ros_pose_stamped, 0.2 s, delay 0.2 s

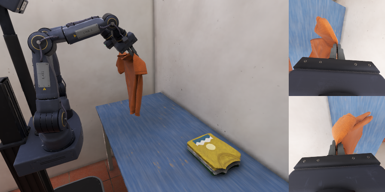R 534 -98 545, 57 13 -81, -82 2 -57, 4. L 530 176 532, 57 12 -81, 81 6 58, 2. Base. Camera 210 -984 731, 35 84 -42, 92 -40 -4
right_pose: {position: {x: 0.5343, y: -0.0981, z: 0.5450}, orientation: {x: -0.680, y: 0.665, z: -0.166, w: 0.260}}
right_gripper: {position: 0.0045}
left_pose: {position: {x: 0.5300, y: 0.1759, z: 0.5324}, orientation: {x: 0.640, y: 0.704, z: 0.247, w: 0.181}}
left_gripper: {position: 0.0024}
base: {forward: 0.0000, left: 0.0000, turn_left: 0.000}

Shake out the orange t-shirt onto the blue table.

right_pose: {position: {x: 0.5320, y: -0.1002, z: 0.5453}, orientation: {x: -0.690, y: 0.656, z: -0.163, w: 0.258}}
right_gripper: {position: 0.0063}
left_pose: {position: {x: 0.5309, y: 0.1767, z: 0.5450}, orientation: {x: 0.655, y: 0.691, z: 0.258, w: 0.164}}
left_gripper: {position: 0.0000}
base: {forward: 0.0001, left: 0.0002, turn_left: 0.000}
